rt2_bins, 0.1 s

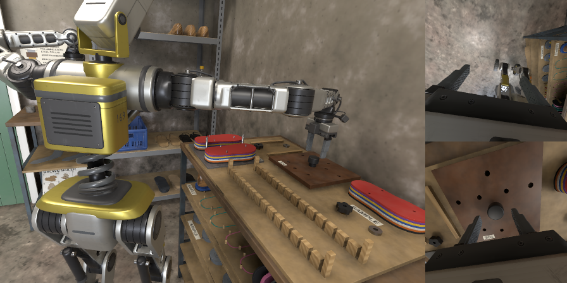R 291 -686 97, 0 0 -100, -89 -45 -1, 65. L 331 269 235, 0 0 -100, 0 -100 0, 110. Base. Camera -634 -350 439, 94 6 -35, 9 -99 7

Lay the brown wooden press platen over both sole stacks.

0 129 128 125 128 128 128 104 128 128 128 128 128 128 0 128 128 128
